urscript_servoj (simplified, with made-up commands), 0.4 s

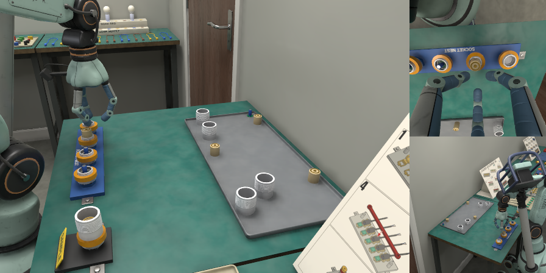R joints -49 -34 132 -10 72 -6, 170 133 95, -1 2 -100, 54 84 1, 34, tips 0 -25 146, 22 13 146, -22 13 146. Torso joints 23. Base. Camera 237 -691 444, 23 86 -46, 97 -26 0
servoj([-0.8503, -0.5887, 2.3066, -0.1727, 1.2587, -0.1100])
rq_move(193)
set_thumb([0.000, -0.025, 0.146])
set_index([0.022, 0.013, 0.146])
set_middle([-0.022, 0.013, 0.146])
set_torso([0.023])
set_base([0.000, 0.000, 0.0000])

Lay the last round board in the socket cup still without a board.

servoj([-0.6430, -0.3755, 2.0921, -0.1474, 1.2216, -0.1591])
rq_move(191)
set_thumb([0.000, -0.026, 0.147])
set_middle([-0.022, 0.013, 0.147])
set_base([0.000, 0.000, -0.0001])
